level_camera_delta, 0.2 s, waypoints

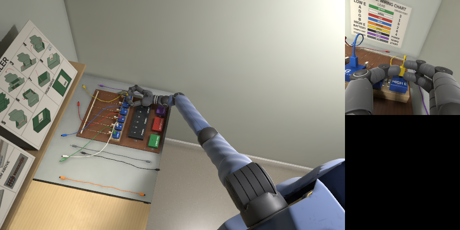R -122 1475 1106, -98 9 19, 16 -22 96, 5, tips 0 -15 158, 15 12 160, -15 13 161. Base. Camera 1557, 10 83 55, 99 -12 0

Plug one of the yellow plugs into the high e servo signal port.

R499501499500500500495t500507497i500494497m500493497 B500500500
